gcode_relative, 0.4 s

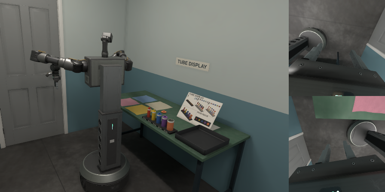R 514 -143 1011, 0 0 -100, -94 -34 0, 40. L 431 400 1032, 0 0 -100, 100 1 0, 88. Base. Camera -1809 702 1636, 80 -51 -30, -52 -85 7

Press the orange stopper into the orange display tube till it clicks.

T1 G91 G1 X-0.3 Y-0.4 Z0.2 A-0.1 B0.0 C-0.5 S40.4
T2 G91 G1 X0.3 Y-0.3 Z-0.3
M100 (base) 0.1 0.0 -10.4
